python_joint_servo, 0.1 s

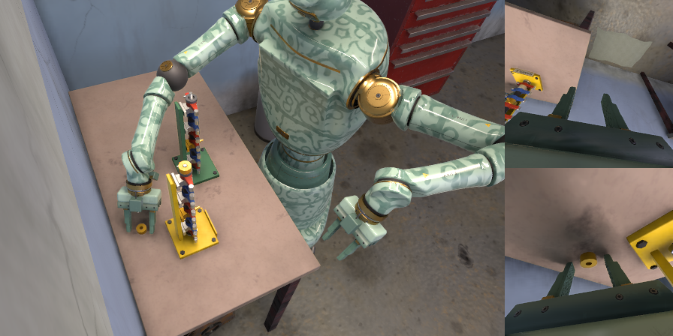R joints 82 11 -86 50 92 -54 8, 697 -35 18, 35 36 -86, -71 71 1, 55. L joints 62 107 -53 136 103 -65 42, 405 401 206, 42 -9 -90, 21 98 0, 48. Torso joints 225. Base. Camera 869 511 1018, -46 -40 -80, -74 67 8
right.servo_j([1.429, 0.185, -1.493, 0.873, 1.600, -0.950, 0.144])
right.gripper.move(0.055)
left.servo_j([1.076, 1.872, -0.922, 2.375, 1.803, -1.140, 0.731])
left.gripper.move(0.048)
torso.move(0.225)
base.move(0.000, 0.000, 0.000)

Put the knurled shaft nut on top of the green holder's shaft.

right.servo_j([1.428, 0.182, -1.492, 0.865, 1.601, -0.949, 0.138])
right.gripper.move(0.015)
